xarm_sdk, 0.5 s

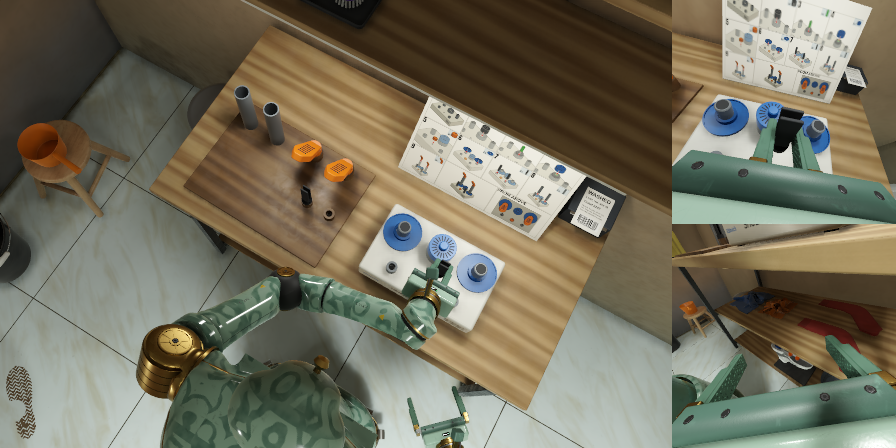R 287 -258 702, 68 63 -38, 70 -71 5, 110. L 524 -108 989, 83 0 -56, 0 -100 0, 21. Base. Camera 144 -47 2266, 26 15 -95, 51 -86 0
right.set_servo_cartesian([286.8, -258.3, 701.7, 172.4, -67.8, 51.3])
right.set_gripper_position(850)
left.set_servo_cartesian([524.3, -107.7, 989.4, 179.7, -55.6, 0.3])
left.set_gripper_position(166)
base.move(0.0, 0.0, 0.0)

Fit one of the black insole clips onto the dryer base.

right.set_servo_cartesian([286.8, -258.1, 701.8, 172.4, -67.8, 51.4])
left.set_servo_cartesian([498.6, -171.0, 953.8, 179.7, -55.5, 0.4])
left.set_gripper_position(2)
base.move(0.0, -0.1, 0.0)
